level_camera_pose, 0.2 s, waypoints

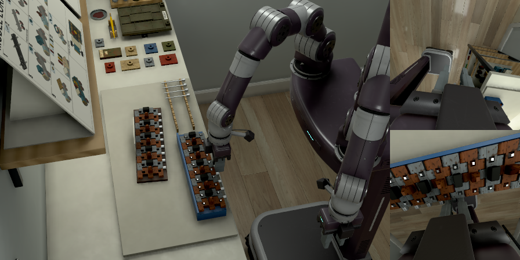R 69 1279 1076, -1 100 0, -20 0 98, 18. L 348 1187 748, 0 100 1, -98 0 -20, 30. Base. Camera 1331, 0 72 69, 100 0 0
R517820519499600500480500598018 L587797437500600501402500480030 B500500500

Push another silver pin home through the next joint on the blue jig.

R519815520499600500480500598018
